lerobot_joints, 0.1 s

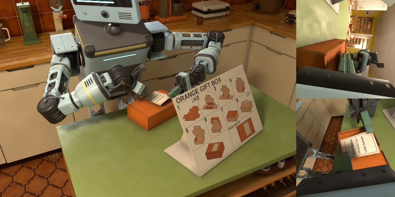R joints 98 26 -63 116 100 -72 -23, 376 45 110, -25 67 -70, 95 31 -4, 0. L joints 113 75 -100 130 -17 15 -6, 440 142 106, 32 -92 -21, -7 -25 97, 0. Torso joints 383. Base. Camera 1422 -406 762, -79 35 -51, 42 91 -2
{"right_j1.pos": 98.4, "right_j2.pos": 25.7, "right_j3.pos": -62.8, "right_j4.pos": 115.6, "right_j5.pos": 99.9, "right_j6.pos": -72.4, "right_j7.pos": -22.8, "right_grip.pos": 0, "left_j1.pos": 112.9, "left_j2.pos": 75.2, "left_j3.pos": -100.4, "left_j4.pos": 129.8, "left_j5.pos": -16.9, "left_j6.pos": 14.7, "left_j7.pos": -6.2, "left_grip.pos": 0, "t1.pos": 382.9, "forward.pos": 0.0, "left.pos": 0.0, "turn_left.pos": 0.0}

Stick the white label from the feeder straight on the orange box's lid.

{"right_j1.pos": 97.6, "right_j2.pos": 23.0, "right_j3.pos": -65.7, "right_j4.pos": 115.0, "right_j5.pos": 96.5, "right_j6.pos": -70.0, "right_j7.pos": -21.4, "right_grip.pos": 0, "left_j1.pos": 112.1, "left_j2.pos": 75.2, "left_j3.pos": -100.1, "left_j4.pos": 129.6, "left_j5.pos": -16.7, "left_j6.pos": 14.6, "left_j7.pos": -6.9, "left_grip.pos": 0, "t1.pos": 384.1, "forward.pos": 0.0, "left.pos": 0.0, "turn_left.pos": 0.0}
